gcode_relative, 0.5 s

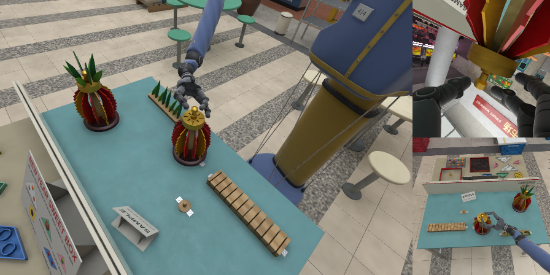R 782 -113 274, 26 96 2, -90 25 -34, 59, tips 0 -31 177, 15 73 178, -15 29 178. Base. Camera 1063 436 813, -37 -54 -76, -90 43 13

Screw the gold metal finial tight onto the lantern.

G91 G1 X-6.6 Y-24.7 Z13.5 A-10.2 B4.5 C-2.6 S48.3
M100 (index) 0.0 -19.7 0.0
